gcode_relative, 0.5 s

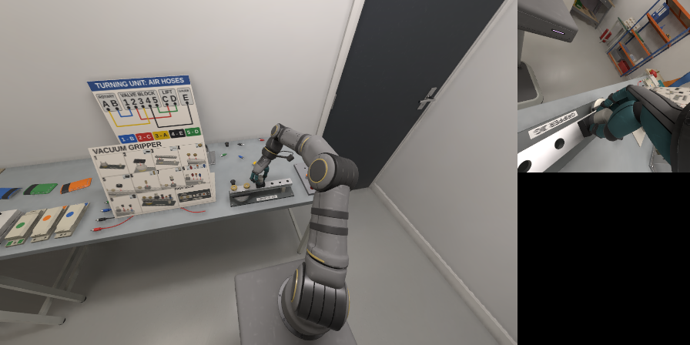R 500 30 954, 0 0 -100, -41 91 0, 19, tips 13 22 104, 18 54 105, 3 54 105. Base. Camera 19 141 1518, 68 -15 -72, -21 -98 0

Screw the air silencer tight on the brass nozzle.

G91 G1 X-0.2 Y0.3 Z0.1 A-0.2 B0.0 C-44.9 S4.4
M100 (thumb) 0.2 -3.1 1.2
M100 (index) 0.7 2.2 -0.2
M100 (middle) 0.8 0.4 0.0
